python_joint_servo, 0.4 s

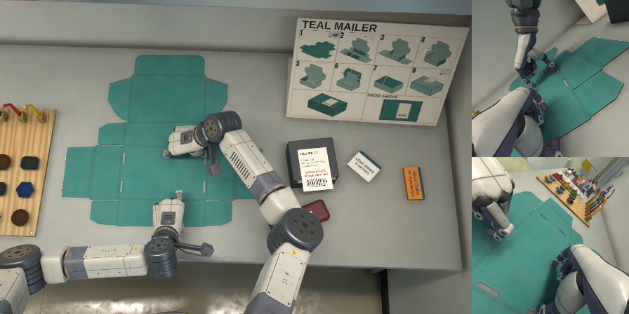R joints 57 22 -67 61 92 -64 -66, 596 -63 836, 3 0 -100, -2 100 0, 48, tips 10 3 123, 12 90 124, 6 43 74, -10 40 66, -22 39 60. L joints 35 12 -82 105 -11 -92 83, 436 -56 824, 19 0 -98, -98 -2 -19, 32, tips 15 -13 108, 16 -76 107, 6 -44 74, -10 -40 66, -21 -39 60. Torso joints 744. Base. Camera 104 -216 2201, 34 1 -94, 4 -100 0
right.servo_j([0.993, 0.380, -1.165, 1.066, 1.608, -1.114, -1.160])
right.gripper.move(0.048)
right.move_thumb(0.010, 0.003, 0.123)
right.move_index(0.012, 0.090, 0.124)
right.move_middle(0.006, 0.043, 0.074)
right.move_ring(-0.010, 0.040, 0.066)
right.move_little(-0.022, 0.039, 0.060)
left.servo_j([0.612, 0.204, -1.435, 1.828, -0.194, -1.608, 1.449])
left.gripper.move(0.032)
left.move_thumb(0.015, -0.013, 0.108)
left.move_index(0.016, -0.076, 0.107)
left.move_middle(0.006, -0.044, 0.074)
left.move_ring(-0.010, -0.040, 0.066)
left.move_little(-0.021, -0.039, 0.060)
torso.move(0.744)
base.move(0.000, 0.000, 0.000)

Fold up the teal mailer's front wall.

right.servo_j([0.972, 0.352, -1.167, 0.996, 1.624, -1.118, -1.219])
right.gripper.move(0.033)
right.move_thumb(0.012, 0.009, 0.123)
right.move_index(0.017, 0.090, 0.125)
right.move_little(-0.021, 0.039, 0.060)
left.servo_j([0.646, 0.205, -1.424, 1.827, -0.169, -1.614, 1.443])
left.gripper.move(0.017)
left.move_thumb(0.018, -0.020, 0.105)
left.move_middle(0.006, -0.043, 0.074)
torso.move(0.742)
